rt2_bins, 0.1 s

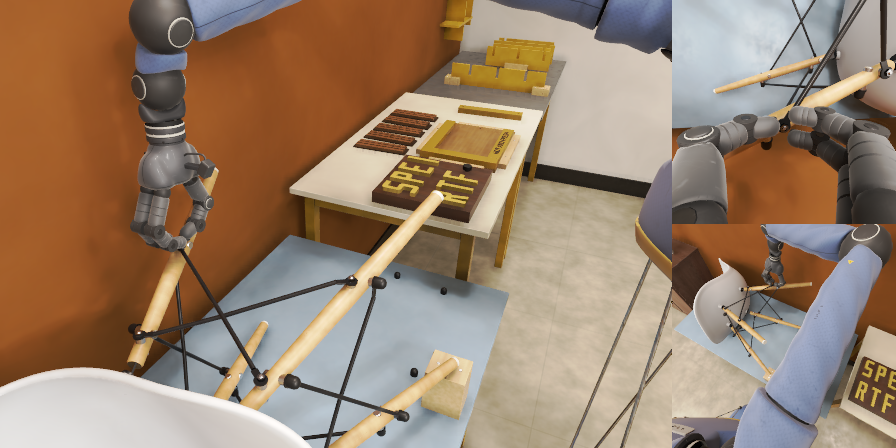R 907 -247 398, 1 12 -99, 55 83 10, 9, tips 0 -16 158, 15 14 160, -15 15 161. Base. Camera 686 528 889, -5 -86 -51, -100 6 0

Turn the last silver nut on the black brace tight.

0 128 127 128 128 128 164 241 128 128 128 128 128 128 128 128 128 128 128 128
